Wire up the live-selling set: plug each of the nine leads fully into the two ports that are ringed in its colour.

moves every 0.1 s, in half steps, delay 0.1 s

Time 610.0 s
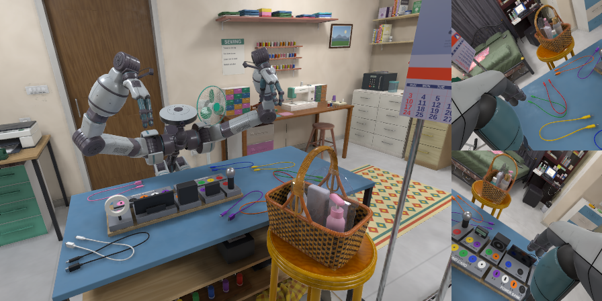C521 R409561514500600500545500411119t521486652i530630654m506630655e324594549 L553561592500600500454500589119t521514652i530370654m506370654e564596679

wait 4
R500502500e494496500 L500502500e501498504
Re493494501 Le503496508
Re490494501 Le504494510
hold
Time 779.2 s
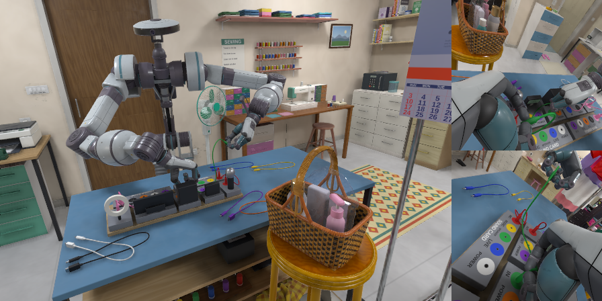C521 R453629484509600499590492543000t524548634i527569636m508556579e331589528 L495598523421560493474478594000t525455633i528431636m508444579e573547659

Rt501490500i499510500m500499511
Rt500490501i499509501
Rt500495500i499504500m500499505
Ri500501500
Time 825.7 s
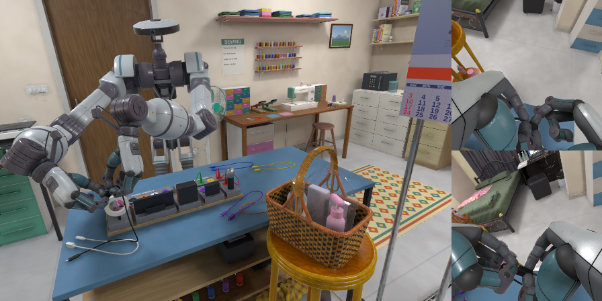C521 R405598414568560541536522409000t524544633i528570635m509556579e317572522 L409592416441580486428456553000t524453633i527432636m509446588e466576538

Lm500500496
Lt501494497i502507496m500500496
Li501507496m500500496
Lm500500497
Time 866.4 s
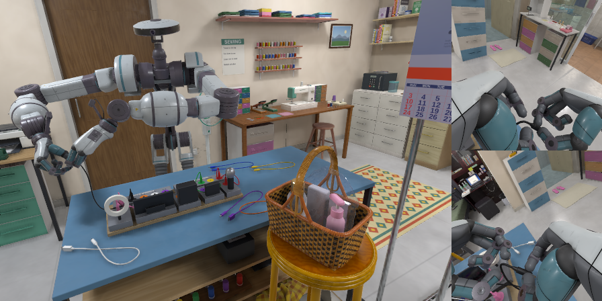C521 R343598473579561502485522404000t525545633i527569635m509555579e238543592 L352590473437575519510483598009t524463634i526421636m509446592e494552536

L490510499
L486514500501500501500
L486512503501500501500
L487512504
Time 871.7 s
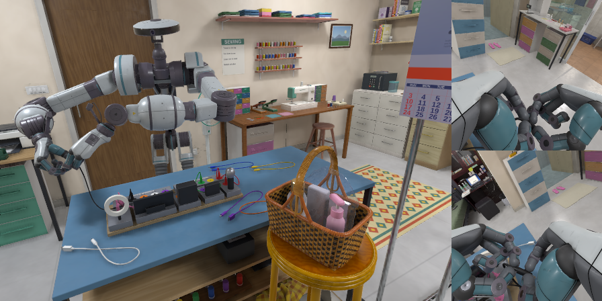C521 R343598473580561501485522404000t524544634i527570635m509555579e241560596 L349594473436574520510482598000t524452633i528431635m509444579e492555536

Rt500499500i500501500
Rt500497500i499503500
Rt500493500i499508500m500499503
Rt500491500i499508500m500500507
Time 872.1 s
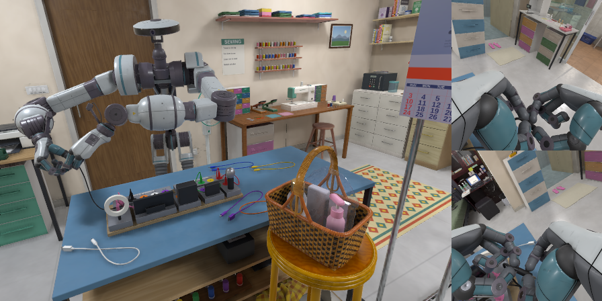C521 R343598473580561501485522404002t524542634i527572635m509555579e241560596 L349594473436574520510482598000t524452633i528431635m509444579e492555536

Rt500495500m500500507
Rt501500500m500500508
Rt500502500m500500507
Li501504498
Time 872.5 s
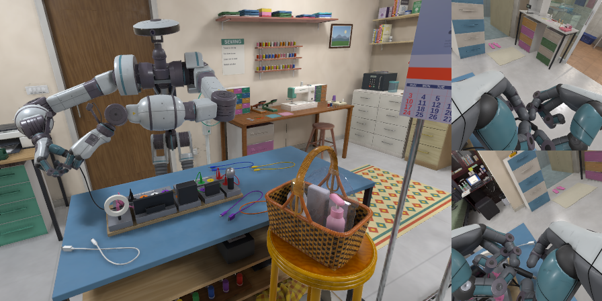C521 R343598473580561501485522404010t524536634i526579635m509555588e241560596 L349594473436574520510482598000t524452633i528431635m509444579e491555536

Rm500500503 Lt501495498
R499500501 L501500499500502500500i501505498
R487498501 L513504499499506496500
R477496500 L528508494494512489500e516474499
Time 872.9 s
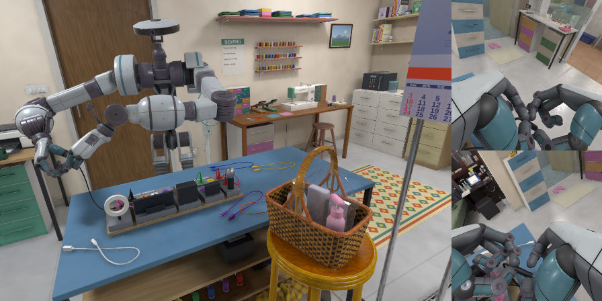C521 R343598474580561501485522404009t524537634i526579635m509554592e241560596 L349594473436574521511482598000t525452633i528431635m509444579e492555536

R479490484499498504500 L554514492490522479500
R492484466499496507500 L572516487489532472500
R514480452499496516500e535558448 L579520486487534470500
R534482449499494527500e554580429 L575518485486532475500t500494497
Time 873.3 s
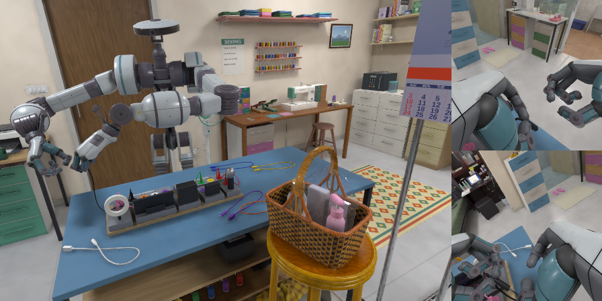C521 R339596470578563502486521403009t524537633i526579635m509554592e241560595 L361597472452584525525486596000t525452633i528431635m509444579e496548536

R547482451499494533500e569588417 L568520489486530475500i500506497
R554478446497494537500e586586403 L574518489482532473500
R560478441496494541500e606582386 L583522490477536472500i501506497
R568478435494492545500e623574374 L595526490473540470500
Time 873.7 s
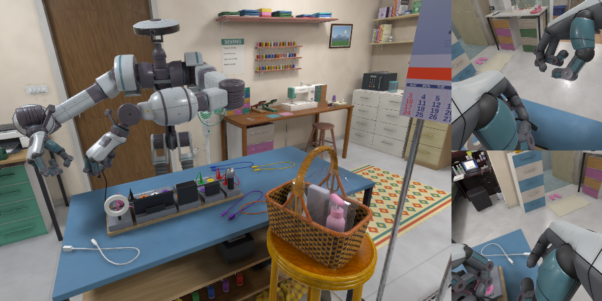C521 R348593459562579504486517402009t524537633i526579635m509554592e254576579 L377602470474594522544491590000t524452633i527431635m509444579e502542537

R574476429494492548500e628546370 L602528489470544470500
R578476428494490551500e616506373 L603532490468544473500
R578474428493490552500 L606534490466544477500
R577476432491492551500e588452390 L598544493470536482500
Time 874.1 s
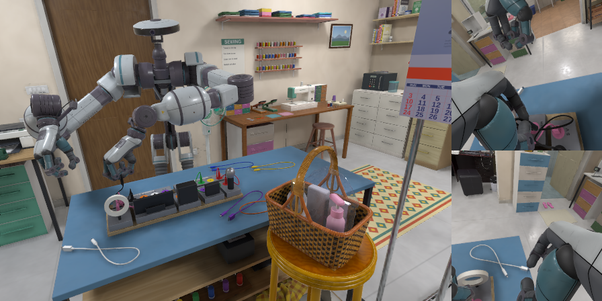C521 R362588445533594505488509401009t524537633i526579635m509554592e278586554 L398608467498600505567498574000t524452633i528431635m509444579e512538541

R568480441491492545500e575448408 L576556495483520489500
R554484449491494537500e561456431 L548560494
R534490463494496525500 L521548496
R518496479497498514500 L503534500
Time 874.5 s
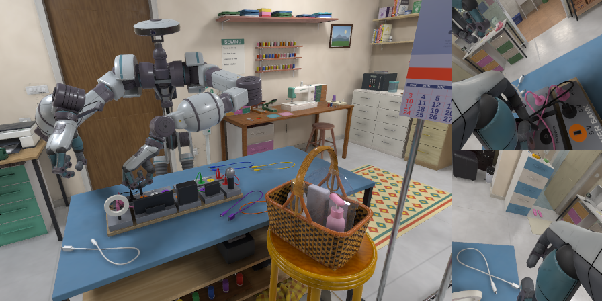C521 R373584433504600501491501400009t524537633i526579635m509554592e295576535 L413619465504600494576501565000t524452633i528431635m509444579e522541547

R507498493497498506500 L497514500
hold
R500500503 L499500501
hold
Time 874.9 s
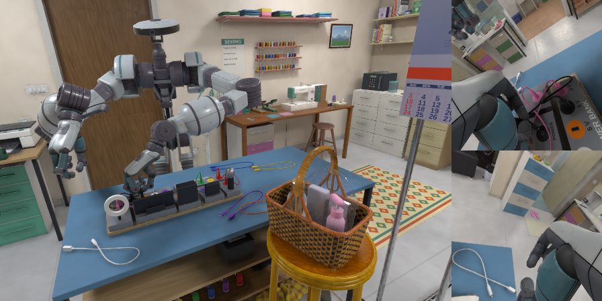C521 R375584432500600500492500400009t524537633i526579635m509554592e298574532 L412622465504600495576500565000t524452633i528431635m509444579e521544548

hold
hold
hold
hold
L501508501496500499500
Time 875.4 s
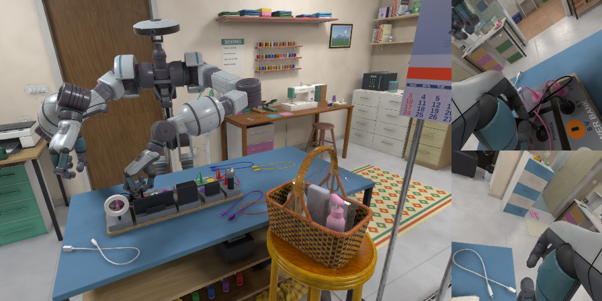C521 R375584432500600500492500400009t524537633i526579635m509554592e298574532 L412622465504600495576500565000t524452633i528431635m509444579e521544548

L501516501490500499500
L503520503490500499500e504506504
L501514501493500499500e503502503
hold
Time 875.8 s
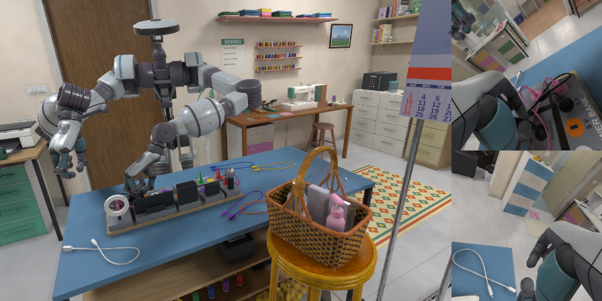C521 R375584432500600500492500400009t524537633i526579635m509554592e298574532 L413625465505599490576503565000t524452633i528431635m509444579e522545548

hold
hold
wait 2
L501504501
L501508501
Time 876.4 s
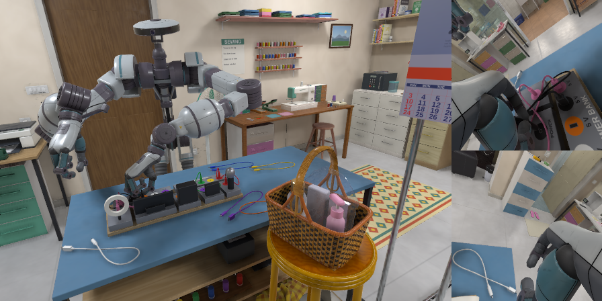C521 R375584432500600500492500400009t524537633i526579635m509554592e298574532 L413625465506599489576503565000t524452633i528431635m509444579e522545548

L500512500
L501510499
L501510499
L501510499
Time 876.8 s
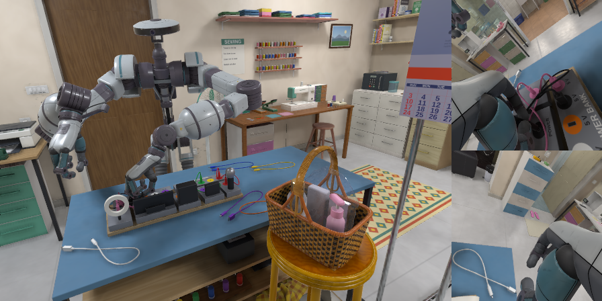C521 R375584432500600500492500400009t524537633i526579635m509554592e298574532 L413627465506599489576503565000t524452633i528431635m509444579e522546549

hold
hold
hold
L500510500
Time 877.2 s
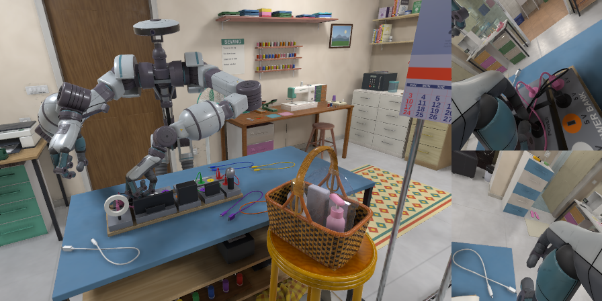C521 R375584432500600499492500400009t524537633i526579635m509554592e298574532 L413628465505599489576503565000t524452633i528431635m509444579e522547549

L500516500
L500522500
L500524500
L500530500
